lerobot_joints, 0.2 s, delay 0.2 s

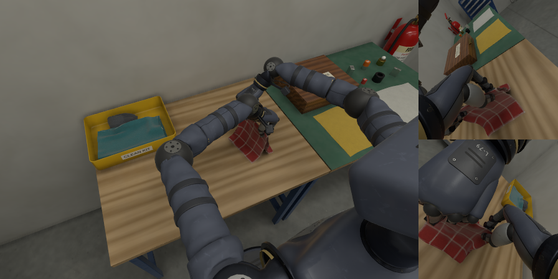R joints 75 28 -78 56 112 -74 -74, 625 -134 130, 1 0 -100, -8 100 0, 0, tips 16 33 125, 24 48 125, 7 48 125, -10 43 56, -22 42 51. L joints 82 4 -96 73 97 -47 -21, 513 -159 131, 0 1 -100, -8 100 1, 0, tips 14 -32 125, 24 -46 124, 7 -47 125, -10 -43 56, -22 -42 51. Torso joints 740. Base. Camera 79 267 875, 54 -23 -81, -41 -91 -1
{"right_j1.pos": 75.5, "right_j2.pos": 27.6, "right_j3.pos": -78.4, "right_j4.pos": 55.5, "right_j5.pos": 112.1, "right_j6.pos": -73.7, "right_j7.pos": -74.0, "right_grip.pos": 0, "right_thumb_x.pos": 15.6, "right_thumb_y.pos": 32.7, "right_thumb_z.pos": 124.8, "right_index_x.pos": 23.6, "right_index_y.pos": 47.6, "right_index_z.pos": 124.6, "right_middle_x.pos": 7.4, "right_middle_y.pos": 48.1, "right_middle_z.pos": 125.5, "right_ring_x.pos": -9.9, "right_ring_y.pos": 42.6, "right_ring_z.pos": 55.6, "right_little_x.pos": -21.8, "right_little_y.pos": 41.5, "right_little_z.pos": 50.8, "left_j1.pos": 82.2, "left_j2.pos": 3.9, "left_j3.pos": -95.6, "left_j4.pos": 73.1, "left_j5.pos": 97.0, "left_j6.pos": -46.9, "left_j7.pos": -21.1, "left_grip.pos": 0, "left_thumb_x.pos": 14.1, "left_thumb_y.pos": -31.7, "left_thumb_z.pos": 124.9, "left_index_x.pos": 23.6, "left_index_y.pos": -46.2, "left_index_z.pos": 124.4, "left_middle_x.pos": 6.7, "left_middle_y.pos": -46.6, "left_middle_z.pos": 125.1, "left_ring_x.pos": -10.0, "left_ring_y.pos": -43.3, "left_ring_z.pos": 55.8, "left_little_x.pos": -21.8, "left_little_y.pos": -41.8, "left_little_z.pos": 50.9, "t1.pos": 739.7, "forward.pos": 0.0, "left.pos": 0.0, "turn_left.pos": 0.0}

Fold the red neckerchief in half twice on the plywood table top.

{"right_j1.pos": 77.8, "right_j2.pos": 29.1, "right_j3.pos": -77.5, "right_j4.pos": 56.2, "right_j5.pos": 111.9, "right_j6.pos": -77.1, "right_j7.pos": -72.9, "right_grip.pos": 0, "right_thumb_x.pos": 16.3, "right_thumb_y.pos": 50.8, "right_thumb_z.pos": 118.9, "right_index_x.pos": 21.4, "right_index_y.pos": 41.1, "right_index_z.pos": 121.7, "right_middle_x.pos": 5.7, "right_middle_y.pos": 40.8, "right_middle_z.pos": 121.7, "right_ring_x.pos": -9.8, "right_ring_y.pos": 42.5, "right_ring_z.pos": 55.6, "right_little_x.pos": -21.5, "right_little_y.pos": 41.5, "right_little_z.pos": 50.8, "left_j1.pos": 83.7, "left_j2.pos": 1.9, "left_j3.pos": -93.4, "left_j4.pos": 71.7, "left_j5.pos": 97.6, "left_j6.pos": -48.5, "left_j7.pos": -20.5, "left_grip.pos": 0, "left_thumb_x.pos": 16.6, "left_thumb_y.pos": -49.4, "left_thumb_z.pos": 119.3, "left_index_x.pos": 21.6, "left_index_y.pos": -41.0, "left_index_z.pos": 122.5, "left_middle_x.pos": 5.4, "left_middle_y.pos": -39.9, "left_middle_z.pos": 121.7, "left_ring_x.pos": -10.4, "left_ring_y.pos": -42.9, "left_ring_z.pos": 55.7, "left_little_x.pos": -21.2, "left_little_y.pos": -40.9, "left_little_z.pos": 51.5, "t1.pos": 739.6, "forward.pos": 0.0, "left.pos": 0.0, "turn_left.pos": 0.0}
